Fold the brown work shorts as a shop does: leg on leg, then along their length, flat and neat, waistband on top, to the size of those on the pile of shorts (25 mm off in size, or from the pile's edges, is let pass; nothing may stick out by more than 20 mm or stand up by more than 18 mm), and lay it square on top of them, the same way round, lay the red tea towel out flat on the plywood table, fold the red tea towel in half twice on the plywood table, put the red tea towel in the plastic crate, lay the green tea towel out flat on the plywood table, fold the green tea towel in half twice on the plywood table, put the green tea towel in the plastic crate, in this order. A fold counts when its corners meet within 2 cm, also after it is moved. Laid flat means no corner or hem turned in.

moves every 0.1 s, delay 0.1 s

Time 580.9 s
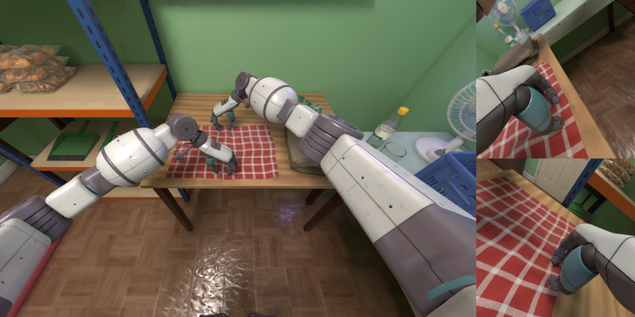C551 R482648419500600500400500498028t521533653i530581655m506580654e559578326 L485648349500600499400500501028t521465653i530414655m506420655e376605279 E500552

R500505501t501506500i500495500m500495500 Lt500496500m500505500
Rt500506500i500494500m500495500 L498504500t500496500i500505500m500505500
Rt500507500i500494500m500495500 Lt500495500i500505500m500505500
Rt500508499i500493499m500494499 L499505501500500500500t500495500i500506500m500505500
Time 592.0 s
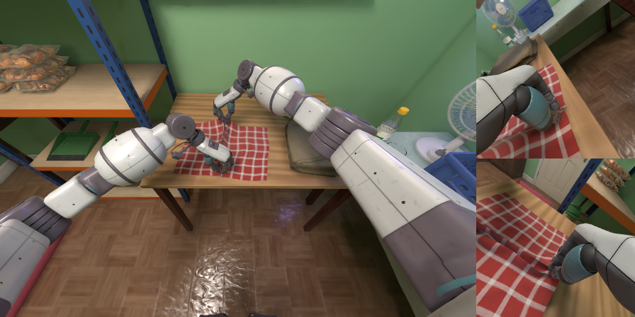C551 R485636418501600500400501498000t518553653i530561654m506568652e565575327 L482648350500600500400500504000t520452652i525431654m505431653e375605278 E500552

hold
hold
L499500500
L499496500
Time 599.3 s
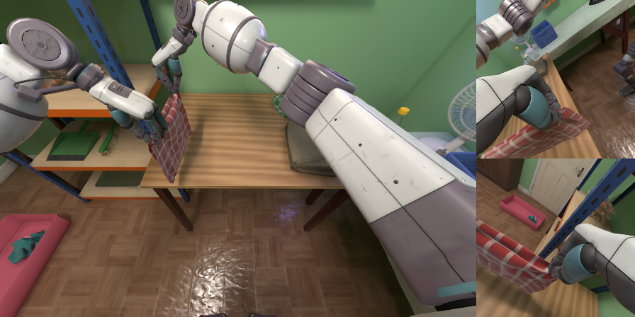C551 R438586405500600500400500498000t518553653i530561654m506568652e542550332 L438586335500600500400500502000t520452652i526431654m505432653e344571260 E500552

hold
hold
hold
hold
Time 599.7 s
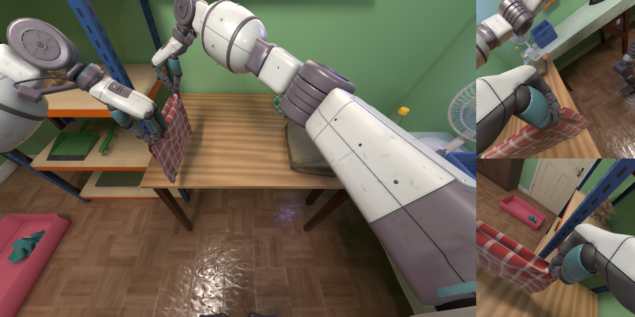C551 R438586405500600500400500498000t518553653i530561654m506568652e542550332 L438586335500600500400500502000t520452652i526431654m505432653e344571260 E500552

hold
R503503499500500501500e507501501 L502505499
R506506498 L505512498500500501500
R511510497500500502500 L510519497500500502500
R513511497 L514522497500500503500
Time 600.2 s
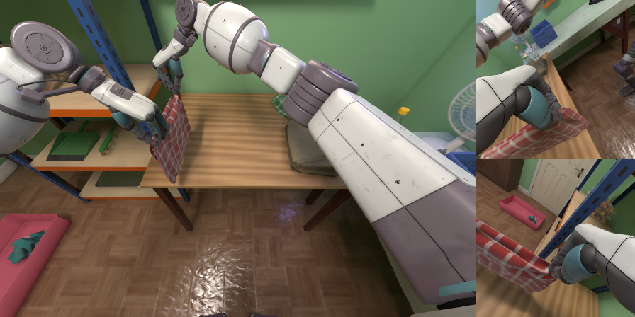C551 R439587405499600500400499498000t518553653i530561654m506568652e544551332 L439589334500600500400500502000t520452652i526431654m505432653e344572260 E500552

R516514496500500503500 L516523497500500503500
R517514497500500503500 L516522497500500503500
R518517497500500503500 L517520497500500503500
R519517498500500503500 L519518498500500503500
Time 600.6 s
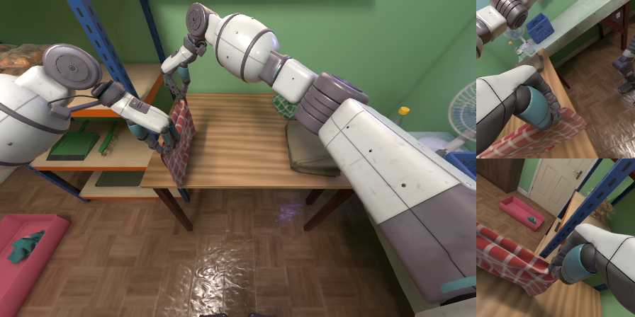C551 R445593403496600500400496498000t518553653i530561654m506568652e553557332 L445597333496600500400496502000t520452652i526431654m505432653e347576262 E500552

R521519499500500504500 L521516499500500503500
R522519500500500504500e525516494 L523516499500501504500e512509515
R523520500500500504500 L523516499501500504500
R523518500500500504500 L523516499501500504500
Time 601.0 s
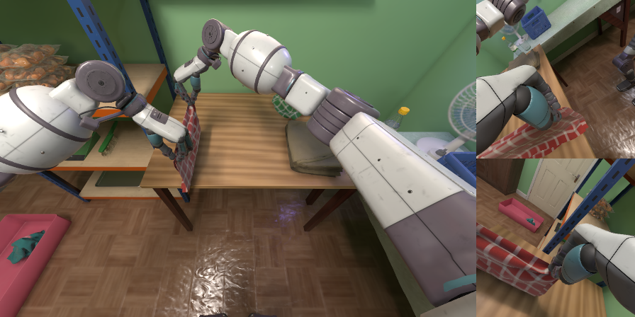C551 R453600403491600501400491499000t518553653i530561654m506568652e563565330 L453605333491600500400491502000t520452652i526431654m505432653e351581267 E500552

R523520499499500504500 L523516499500500503500
R523519500499500503500 L522515500500500503500
R522520499500500503500 L522516500500500503500
R521519500500500503500 L522517500500500503500
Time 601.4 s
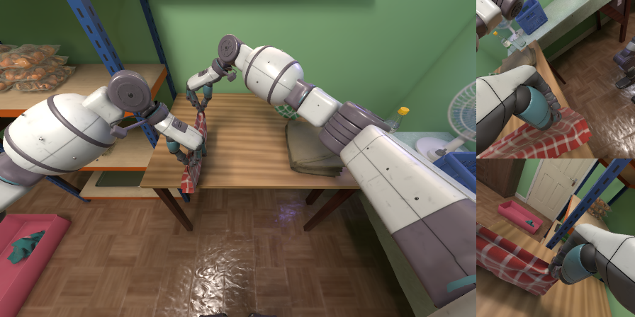C551 R462608403486599500401486499000t518553653i530561654m506568652e571572327 L462611332486599500401486502000t520452652i526431654m505432653e357585273 E500552

R521520499500500503500 L521517499500500503500
R521519500500500503500 L521518499500500503500
R521520500500500503500e517513491 L521518500501500503500
R521519500500500503500e516511492 L521518500501500503500
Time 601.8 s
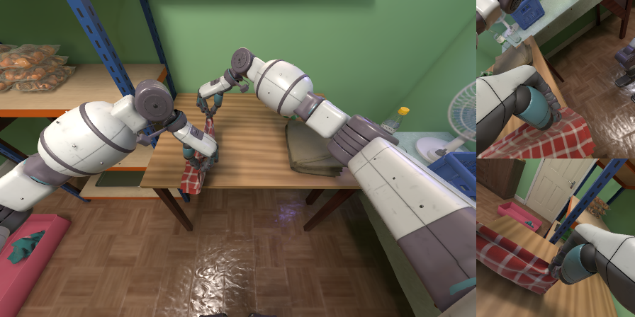C551 R470616402482598501402482499000t518553653i530561654m506568652e579579323 L470618332482598500402482502000t520452652i526431654m505432653e364590279 E500552

R522519499500499503500 L522516500500500503500
R522518500500500503500 L522516500500500503500
R522518500499500504500 L522516499500500503500
R522518500 L522516499500500503500
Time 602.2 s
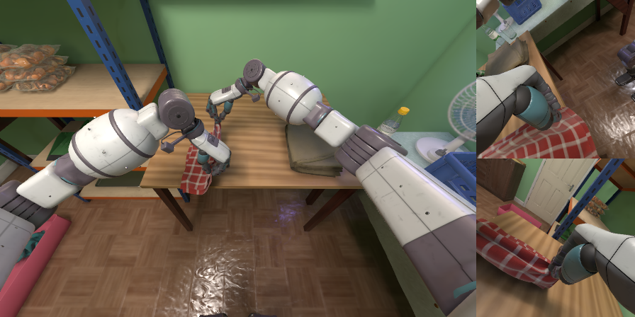C551 R479623402477597501403477498000t518553653i530561654m506568652e585584319 L479625332477597500403477502000t520452652i526431654m505432653e372595284 E500552

R523518500500500503500 L522516499500500503500
R522517499500500503500 L523515500501500503500
R524518499500500503500 L524515499501500503500
R524516500500500503500e513508490 L524514500501500503500
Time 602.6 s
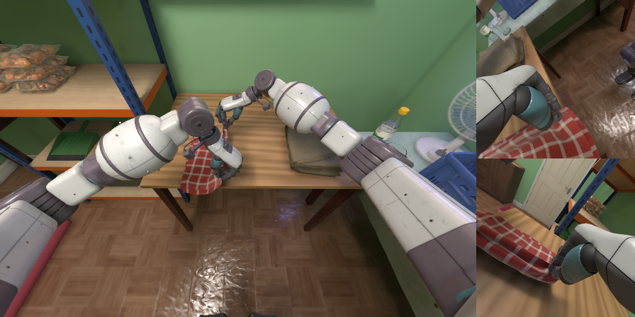C551 R488631402473596500404473499000t518553653i530561654m506568652e590589315 L488632332473596500404473502000t520452652i526431654m505432653e380599288 E500552

R524517500500500503500e513508491 L524514500500500503500
R525515500500500503500e513507491 L524512500500500503500
R525514499500500503500 L525512499500500503500
R526511500500500503500 L526510500500500502500
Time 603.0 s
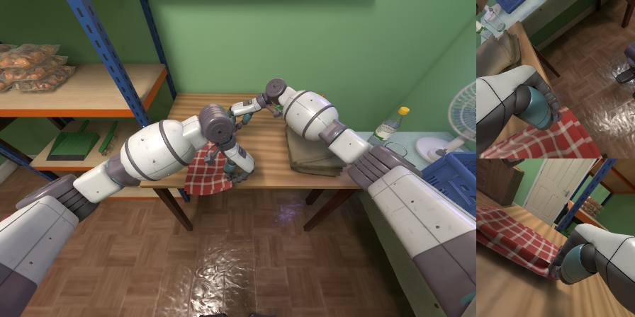C551 R498637402469595500405469498000t518553653i530561654m506568652e595593311 L498637332468595500405468502000t520452652i526431654m505432653e390603293 E500552

R526510500500500503500 L527511499500501502500
R525511500500500503500 L526510500501500502500
R524509500500500502500 L525508500501500503500
R523507500500500502500 L522507500
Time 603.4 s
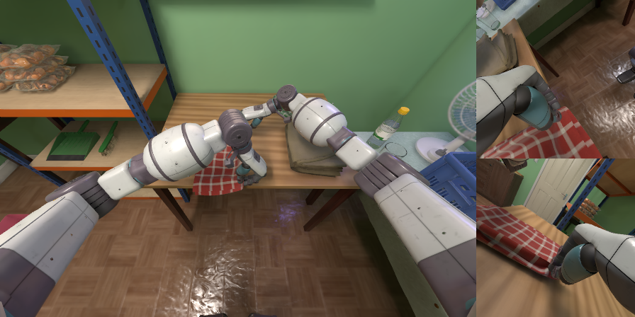C551 R508641402464593501407464498000t518553653i530561654m506568652e600596307 L508641332465594500406465502000t520452652i526431654m505432653e400606298 E500552

R519505500 L518505500500500501500
R513504500 L513504499500500501500
R506501500 L507501500
hold
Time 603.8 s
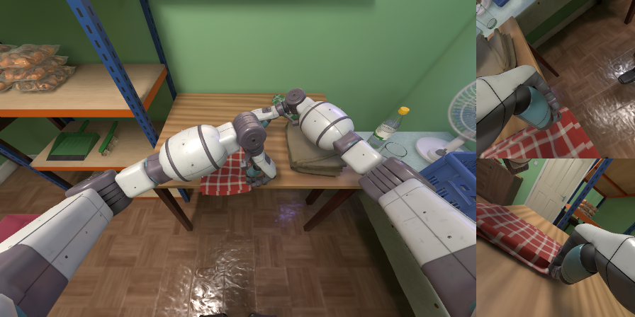C551 R516644402463593501407463498000t518553653i530561654m506568652e602597304 L515644332462593500407462502000t520452652i526431654m505432653e408607301 E500552

hold
hold
hold
R500502500500500501500t508532484i498478489m501494497 L500502500t505470487i503523491m501509496
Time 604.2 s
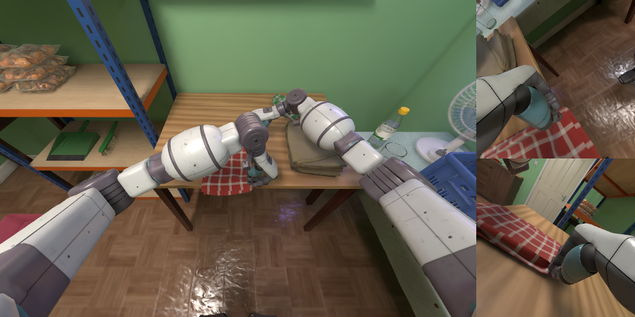C551 R516644402463593501407463498000t518553653i530561654m506568652e603597304 L516644332462593500407462502000t520452652i526431654m505432653e409607301 E500552

R500503500t506517492i499491496m500500499 L500504500t504483493i503512495m501502498
R501504500t504494499i500511500m500510501 L501505500t501503499i502495499m500491500
R502503501t503481501i500519501m500515502 L503503500t500514501i500486500m500485501
R505502500499499500500t503478502i500521501m500514503e502496501 L505501499t499517502i501485501m500486501
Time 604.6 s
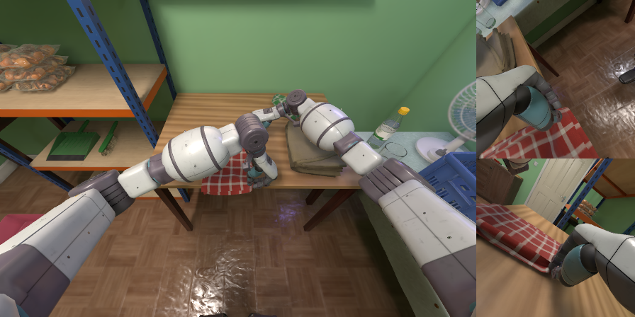C551 R516645402462593501408462498000t519551651i530566654m506574653e602598304 L516645332462593500407462502004t522452651i529429653m506427653e409607300 E500552

R507500500t501485501i500514500m500507501 L507500500500500499500t499513502i501490501m500492501e503498503
R508498500500500499500t500495500 L507499500t500505500i500497500m500498500
R507497500 L507498500500500499500
R507496500500500498500 L507496500500500498500
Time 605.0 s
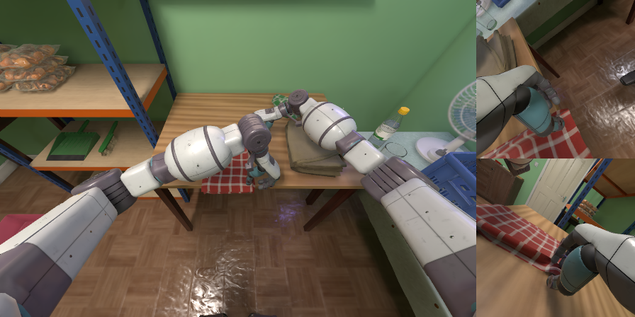C551 R519645402463593500407463498031t522533653i530583654m506584654e603597304 L519645332463593500407463502031t521468653i530416654m506416654e410607301 E500552

R507495500500500497500 L506495500500500497500
R505495500500500497500 L506494500500500497500
R505494500500500497500 L505494500500500498500t500499500
R504493500500500498500 L505493500500500498500
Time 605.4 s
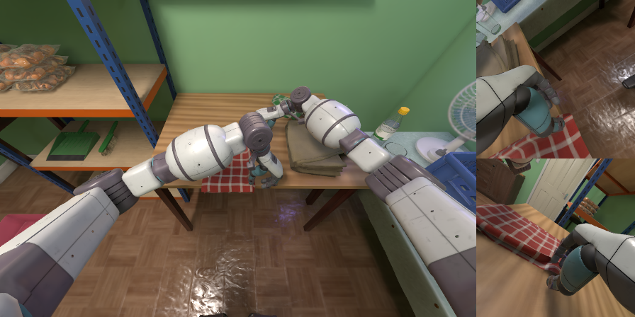C551 R522643402466594500406466498031t521533653i530584654m506584654e606595304 L522643332466594500406466502031t521468653i530416654m506416654e411607302 E500552

R504493500500500498500 L504493500500500498500
R503495500 L503494500500500498500
R502495500500500499500 L502496500
R501497500500500499500 L501498500500500499500
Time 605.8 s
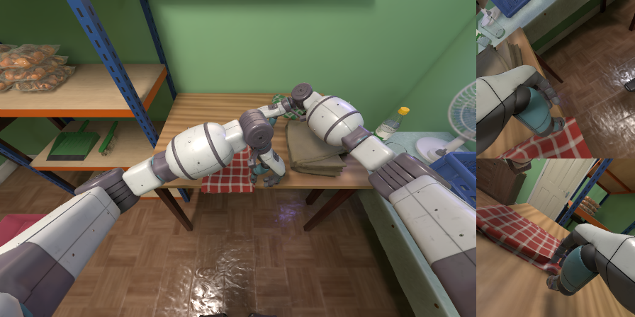C551 R523641402468595500405468498031t521533653i530584654m506584654e607593305 L523640332469595500405469502030t522467653i530416654m506416654e412607302 E500552

hold
hold
R500501500
hold
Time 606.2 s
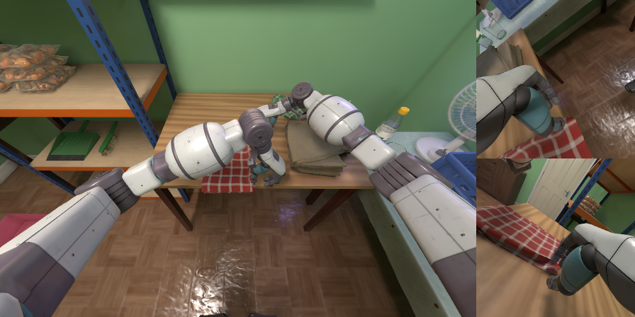C551 R523640402469595500405469498031t521533653i530584654m506584654e607593305 L524640332469595500405469502030t522467653i530416654m506416654e412607302 E500552

hold
R501493499500501498500 L497491500501498498500
R502485498499503495500 L494481500502495496500
R503477496499505492500 L490471500502492494500
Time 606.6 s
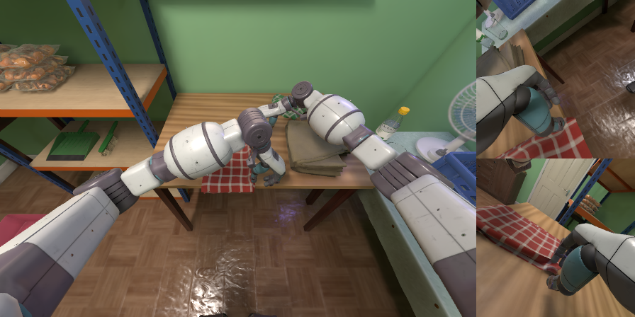C551 R524639402471596500404471499031t521533653i530584654m506584654e608592304 L523638332471596500404471500030t522467653i530416654m506416654e411607302 E500552

R502475495499506491500 L486467500502490493500
R503475495499506490500e516478502 L481469501503489493500
R503478495498506491500 L478474502503489493500
R503484495498506493500 L473480504502489493500
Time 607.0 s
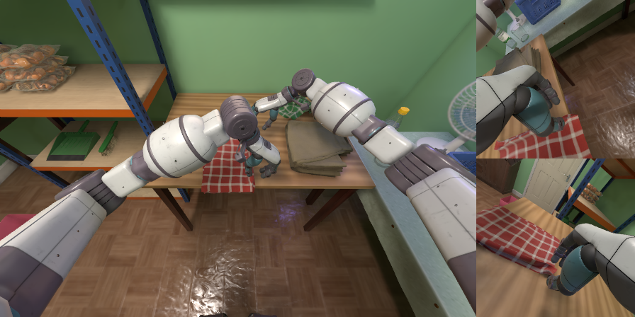C551 R525629400483599500402483507031t521533653i530584654m506584654e614586305 L517626332480598501403480485030t522467653i530416654m506416654e403606299 E500552

R502487495499507495500 L468483505501489494500
R503487495500507496500 L461485507500490495500
R503488495500507496500 L456486507500490495500
R502491494499506496500 L451488508501490495500
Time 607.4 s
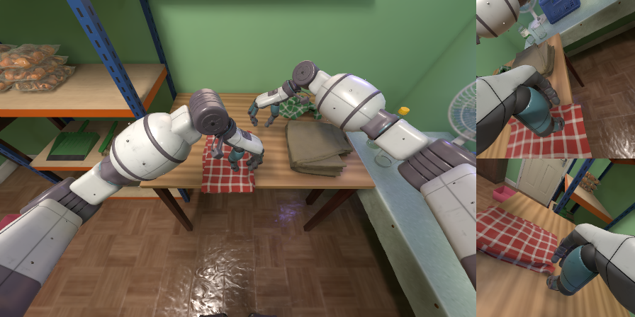C551 R527623398491600501402491517031t521533653i530584654m506584654e618580304 L504619334489599500405489471030t522467653i530416654m506416654e390604292 E500552

R502492495499507496500 L449490509501489495500
R501492495499507496500 L448492510501489495500
R501492495500507496500 L448494510501490495500
R501494495500506496500 L450496509501491496500
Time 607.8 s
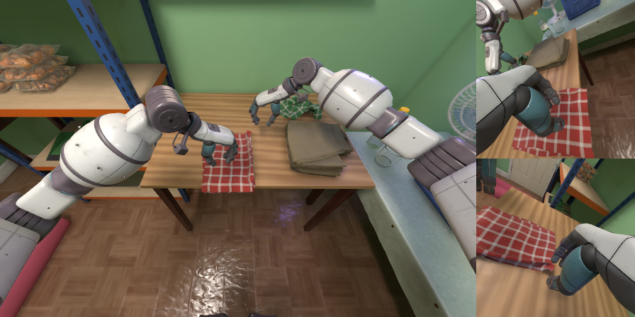C551 R528620396497600500404497527031t521533653i530584654m506584654e622577303 L483615338496600500410497456030t522467653i530416654m506416654e372601278 E500552

R501496494500506497500 L452498509500491498500
R500496495499506499500 L455499510500491499500
R500496495499506500500 L456500511500491500500
R500497495500506500500e508495496 L456500512500492500500
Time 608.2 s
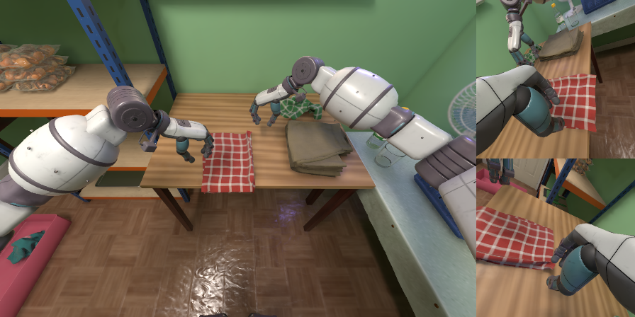C551 R528618394500600500406500535031t521533653i530584654m506584654e624576302 L464614342500600501416500445030t522467653i530416654m506416654e358595265 E500552

R500497494500506500500 L455500513500492500500
R501497495500506500500 L455500514500492500500
R500497495500506500500 L456500514500492501500
R500499495500506500500 L459500514500493501500
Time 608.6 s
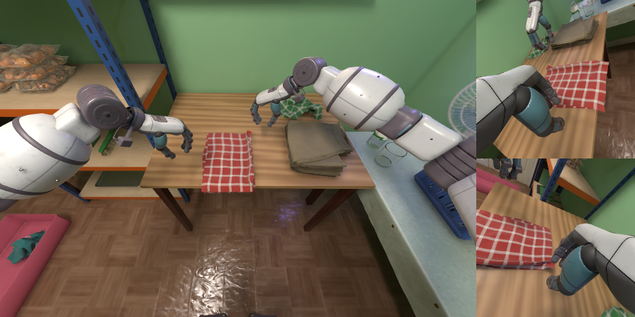C551 R529617392500600500410500543031t521533653i530584654m506584654e627574301 L446614347500600500423500436030t522467653i530416654m506416654e349588255 E500552

R500499496500505500500 L464501512500494500500
R500500497500504500500 L471500510500495500500
R499499498500503500500 L480500507500496500500
L489500504
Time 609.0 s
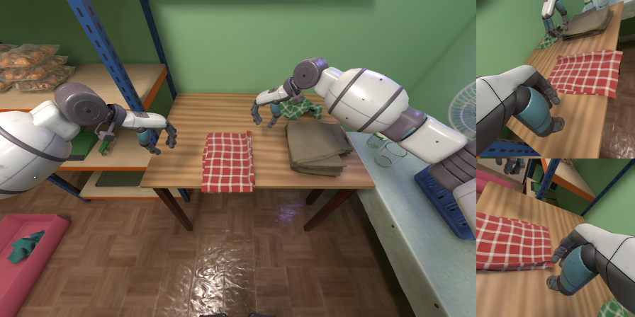C551 R528616390500600500413500549031t521533653i530584654m506584654e629574299 L432614352500600500428500430030t522467653i530416654m506416654e344582248 E500552

hold
hold
hold
R497501500500504500500t500496500i500504500m500503500
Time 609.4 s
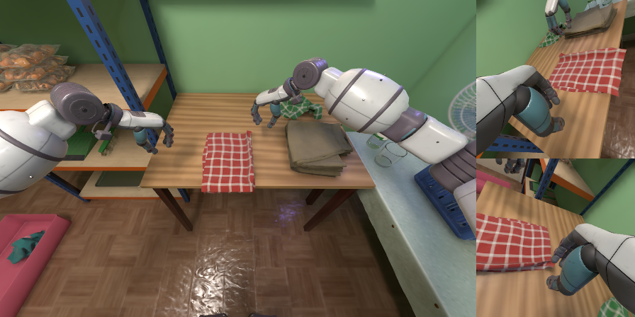C551 R528616390500600500413500550031t521533653i530584654m506584654e629574299 L431614352500600500429500429030t522467653i530416654m506416654e343581247 E500552

R494502499500508500500t500493500i500507500m500507500
R491505499500513500500t500490500i500510500m500510500
R489506500501516500500t500489500i500510500m500511500
R488507500501518500500t500489500i500511500m500511500
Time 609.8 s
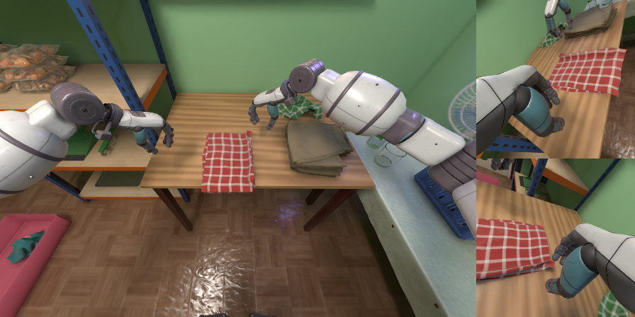C551 R526617390500600499421500561047t521524653i530592654m506592654e629574299 L431614352500600500429500429030t522467653i530416654m506416654e343581247 E500552

R488507500501518500500t500489500i500511500m500510500
R489508500500518500500t500489500i500511500m500510500
R489508500500518500500t500489500i500510500m500510500e493506503
R489508500501517500500e492506504
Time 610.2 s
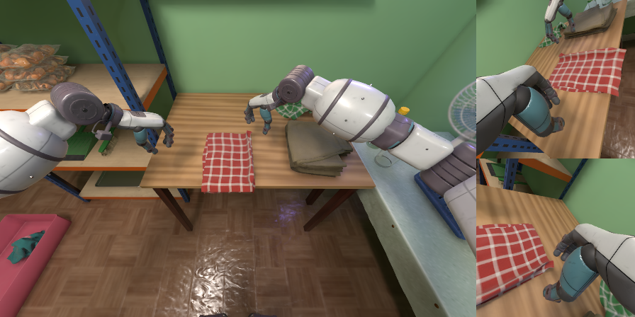C551 R521620390500600500439500579075t521511653i530606655m506606654e627577299 L431614352500600500429500429030t522467653i530416654m506416654e343581247 E500552

R489509500501517500500
R490510500500518500500
R489510500500518500500
R488509501501517500500
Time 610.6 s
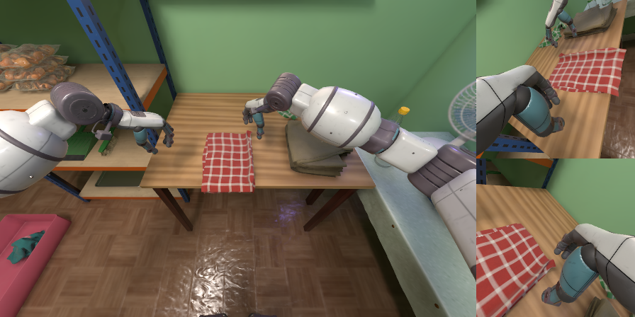C551 R517624390499600500460500592085t521505653i530611654m506611654e623581301 L431614352500600500429500429030t522467653i530416654m506416654e343581247 E500552

R489510502501517499500
R489511501500518499500
R489513501500518500500e480511507
R491514501500518500500
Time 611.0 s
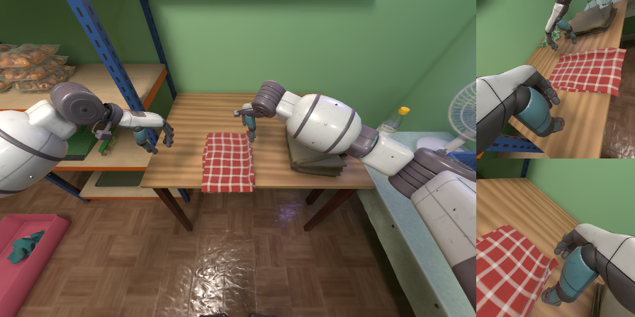C551 R512628390500600500484500599085t521505653i530611654m506611654e616586303 L431614352500600500429500429030t522467653i530416654m506416654e343581247 E500552

R494516501500517499500
R499520500500513499500
R503523500500508499500
R509524500
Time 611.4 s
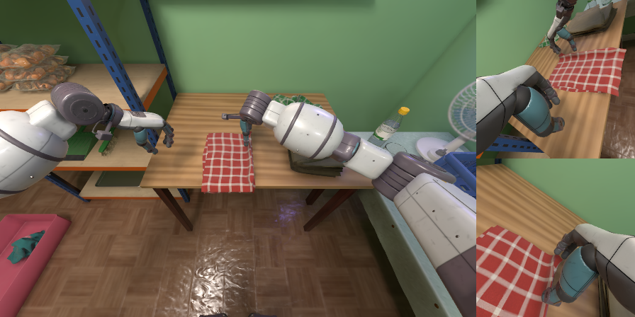C551 R511636390500600500505500600085t521505653i530611654m506611654e609592305 L431614352500600500429500429030t522467653i530416654m506416654e343581247 E500552

R511523500500501500500e507506492
R511518500
R508512500
hold
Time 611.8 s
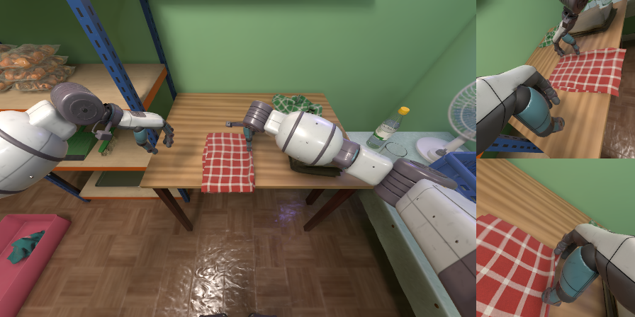C551 R514644391500600500507500600085t521505653i530611654m506611654e610594302 L431614352500600500429500429030t522467653i530416654m506416654e343581247 E500552

R501503500
R500500500
hold
hold
R501503500
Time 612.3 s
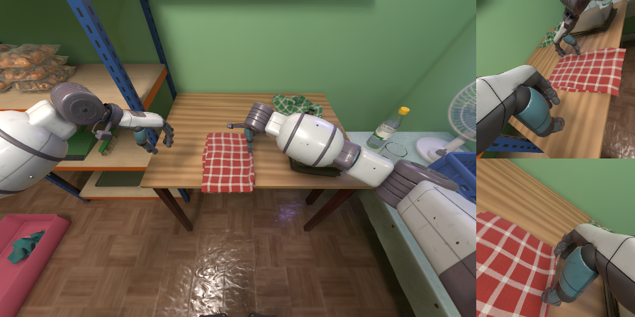C551 R515645390500600500507500600085t521505653i530611654m506611654e611595301 L431614352500600500429500429030t522467653i530416654m506416654e343581247 E500552

R502507500
R503510500
R502508500
R501506500
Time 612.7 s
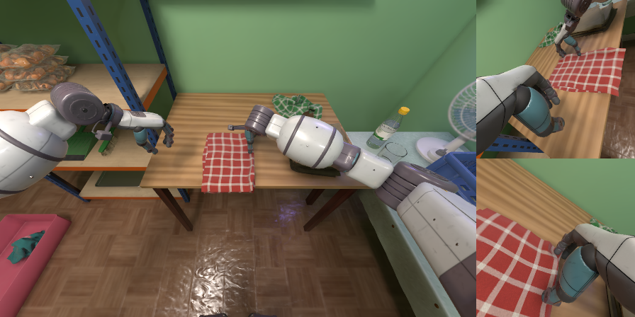C551 R516647390500600500507500600085t521505653i530611654m506611654e611596300 L431614352500600500429500429030t522467653i530416654m506416654e343581247 E500552

R501505500
R501504500
R501503500t500499500 L500500501
hold
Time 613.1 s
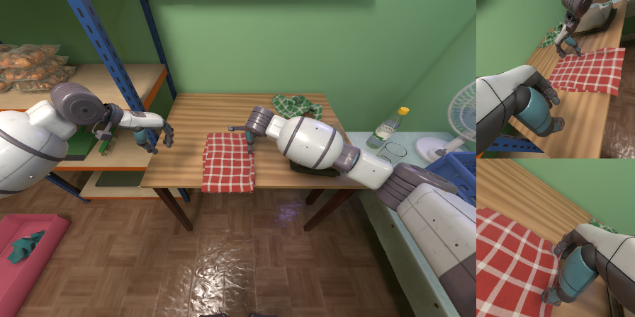C551 R516648391500600500507500600085t522505653i530611654m506611654e611596300 L431614352500600500429500429030t522467653i530416654m506416654e343581248 E500552

Ri499500500
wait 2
R503495499t500504500i500496500m500496500
R504486498t500506500i500494500m500493500
R505477496500499499500i500494500m500495500
